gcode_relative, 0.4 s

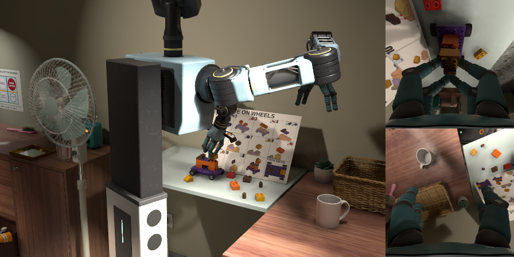R 491 -256 388, 0 0 -100, 0 100 0, 112, tips 19 -66 131, 19 66 131, -19 66 131, -19 -66 131. L 407 212 110, -9 37 -92, -95 -30 -3, 25, tips 18 20 130, 19 -21 131, -19 -4 130, -19 5 130. Base. Camera -842 -1188 721, 61 75 -26, 77 -64 0

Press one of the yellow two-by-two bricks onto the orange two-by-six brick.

T2 G91 G1 X0.9 Y-0.5 Z-7.1 A0.0 B-0.2 C0.5 S9.6
